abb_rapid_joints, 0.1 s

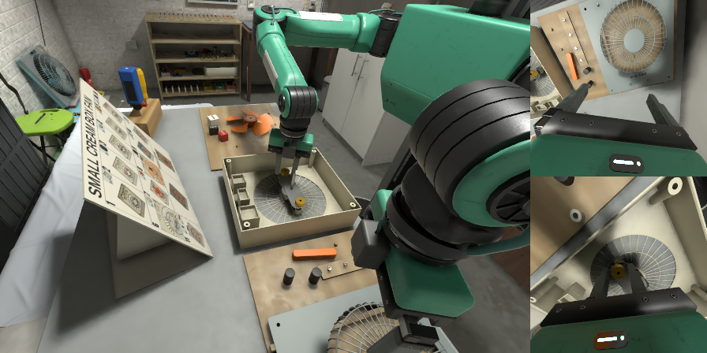R joints 91 23 -103 100 -92 77 -155, 548 -39 855, 0 0 -100, -80 60 0, 34. L joints 94 46 -83 78 90 -100 -3, 687 351 1015, 0 1 -100, 57 82 1, 110. Torso joints 584. Base. Camera 874 393 1302, -39 -64 -66, -89 45 8
T_ROB_R: MoveAbsJ [90.9,22.9,-102.9,100.4,-91.7,77.5,-155.2], vmax, fine, tool0;
T_ROB_R: g_MoveTo 34.5;
T_ROB_L: MoveAbsJ [93.7,46.0,-83.4,77.8,89.9,-99.7,-2.9], vmax, fine, tool0;
T_ROB_L: g_MoveTo 110.0;
Set_torso [584.4];
Set_base [0.0,0.0,0.0];

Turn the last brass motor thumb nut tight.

T_ROB_R: MoveAbsJ [90.8,22.9,-102.8,100.3,-91.7,77.6,-149.2], vmax, fine, tool0;
Set_base [0.1,0.1,0.0];
